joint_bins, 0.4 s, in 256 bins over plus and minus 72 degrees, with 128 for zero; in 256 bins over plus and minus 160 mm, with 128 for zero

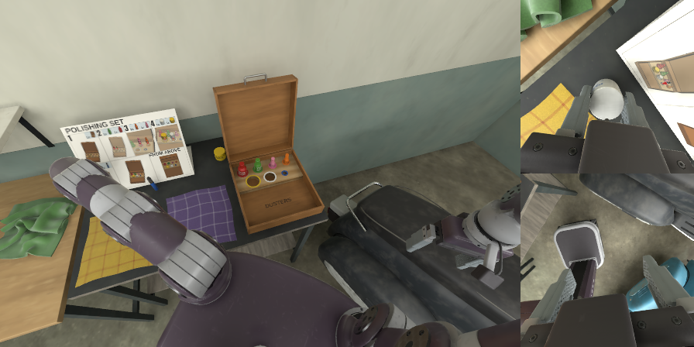R joints 27 -13 19 122 0 52 -27, 282 -301 304, 0 0 -100, 0 -100 0, 94. L joints 79 78 -4 51 0 41 0, 172 791 49, 4 23 -97, 98 -18 0, 43. Torso joints 732. Base. Head 21 54. Camera 9 28 799, 55 21 -81, 36 -93 0

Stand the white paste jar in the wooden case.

128 128 128 128 128 128 128 255 129 112 134 147 128 119 127 90 128 128 128 128 128 128
